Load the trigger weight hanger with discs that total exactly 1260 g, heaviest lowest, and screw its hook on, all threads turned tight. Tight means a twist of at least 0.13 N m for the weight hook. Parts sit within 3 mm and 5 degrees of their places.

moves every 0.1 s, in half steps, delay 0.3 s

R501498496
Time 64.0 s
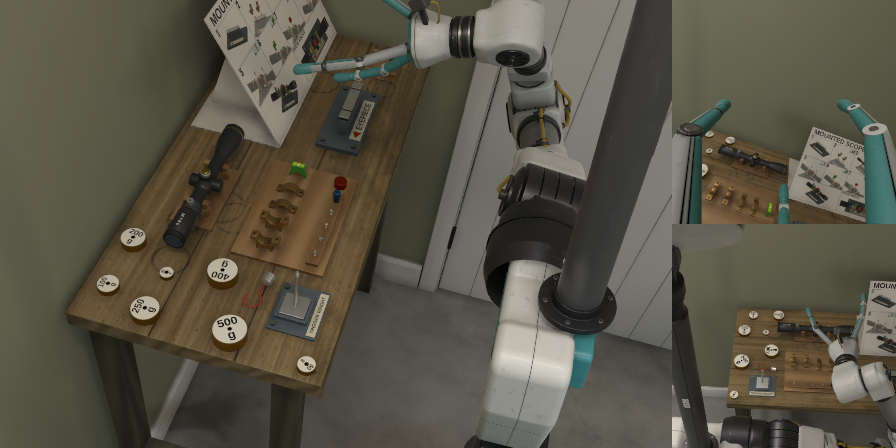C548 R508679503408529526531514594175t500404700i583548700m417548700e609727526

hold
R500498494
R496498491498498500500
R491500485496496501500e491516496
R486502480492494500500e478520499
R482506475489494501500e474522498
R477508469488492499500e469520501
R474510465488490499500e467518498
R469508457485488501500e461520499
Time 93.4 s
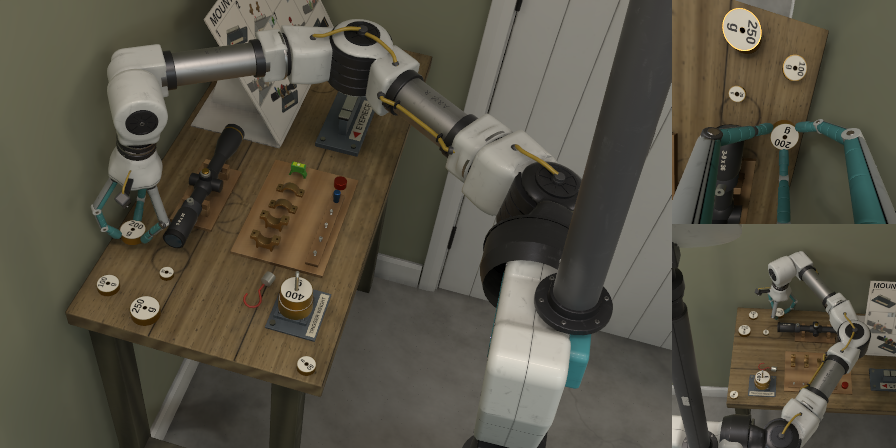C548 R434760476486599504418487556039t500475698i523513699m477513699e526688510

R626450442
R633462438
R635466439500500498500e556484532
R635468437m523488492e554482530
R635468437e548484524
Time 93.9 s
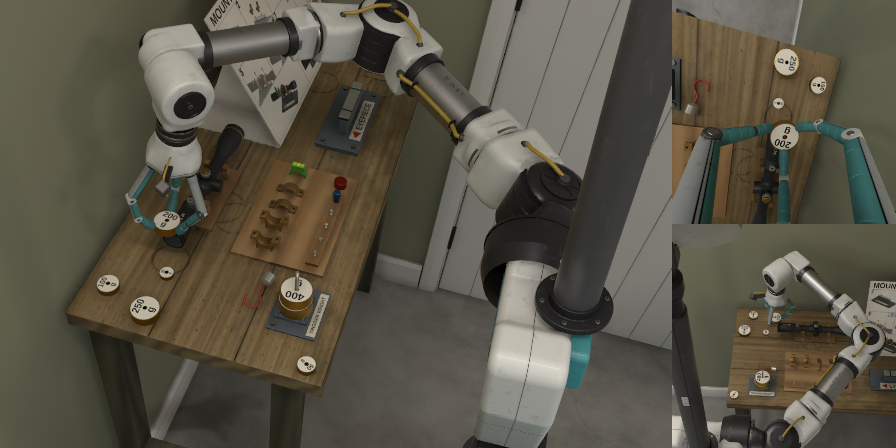C548 R455747467486599504419486556039t500475698i523513699m477513699e536682517

R635470437e544484521
R633470438e541484518
R631468438e535482515
R628470441e531482510
R614480446
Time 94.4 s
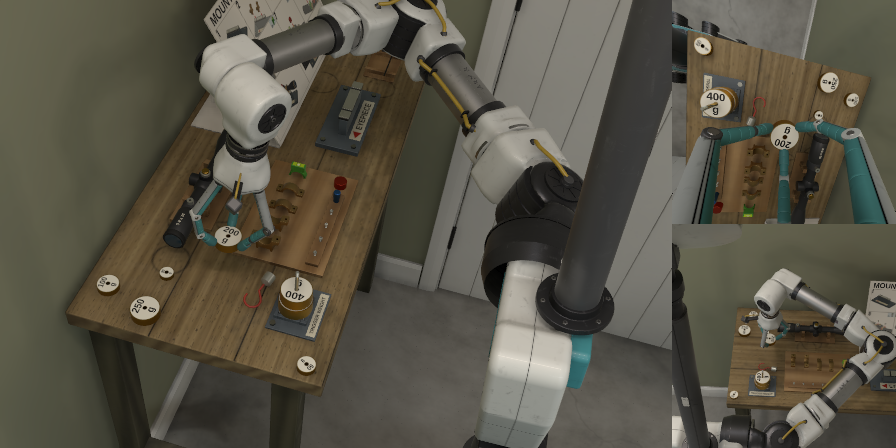C548 R481741455486599504419486556039t500475698i523513699m477513699e545678521

R593494457
R563510470
R537524482
R517522490
hold
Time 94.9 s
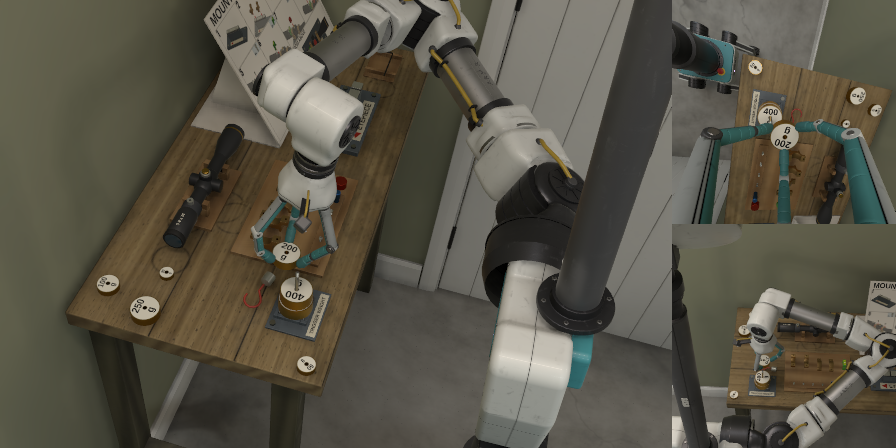C548 R502738445486599504419486556039t500475698i523513699m477513699e549675522

hold
hold
hold
R503504497
R503510497
R503514497
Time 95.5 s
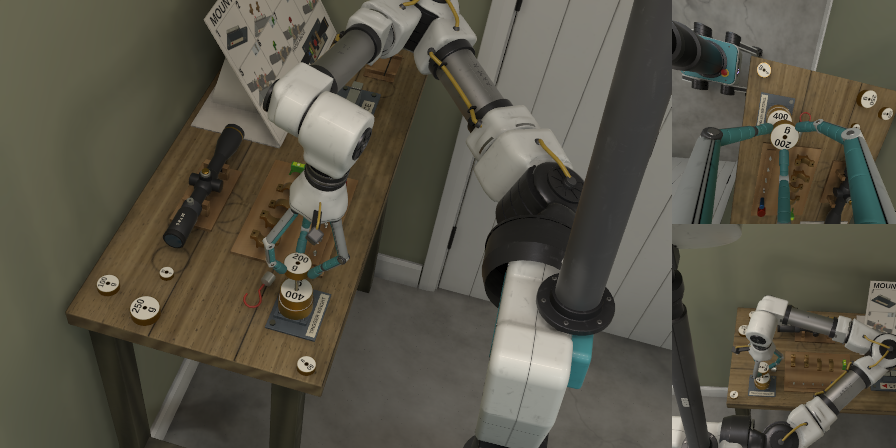C548 R504741445487599504418487556039t500475698i523513699m477513699e548676522

R503514497
R503510497
hold
R501500496
hold
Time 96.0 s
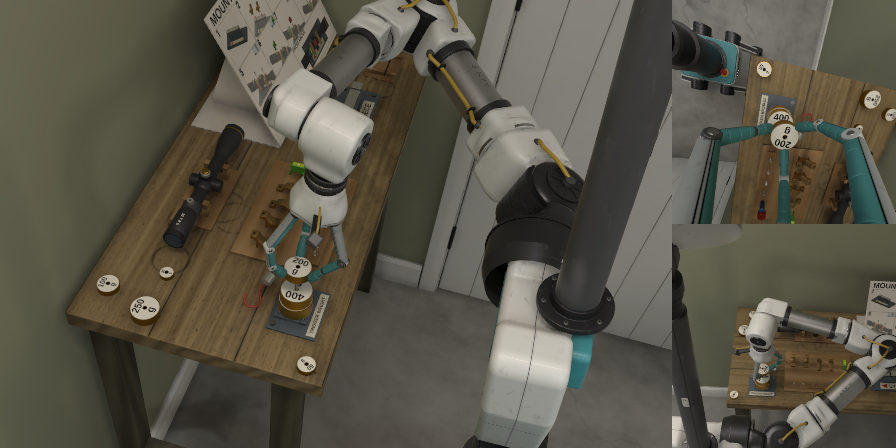C548 R504744444487599504418487556039t500475698i523513699m477513699e548678522

Rt500515496i477488492m523488492
hold
R501500496
R501512496
R503528497
R502540499
R502544499e508520508
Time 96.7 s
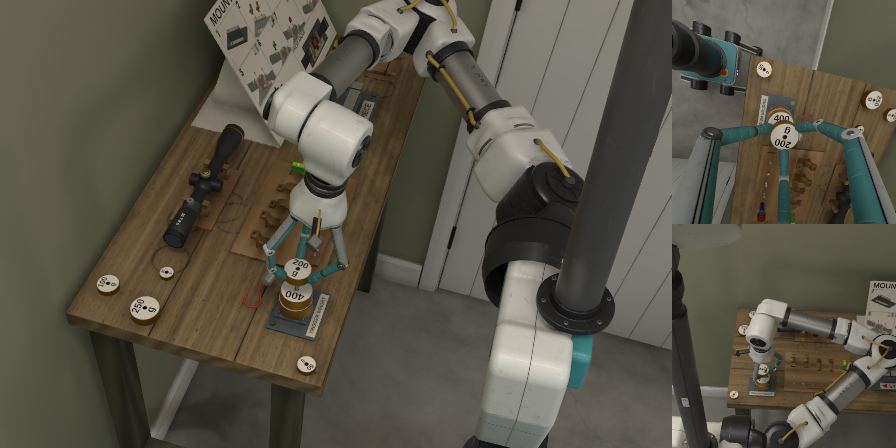C548 R504745444487599504418487556039t500475699i523513699m477513699e548678522

R500538498
R501530496t500511497i482491494m518491494
R501518496t500504499i494497498m506497498
Rt500499500i501500500m499500500
Rt500499500i501501500m499501500
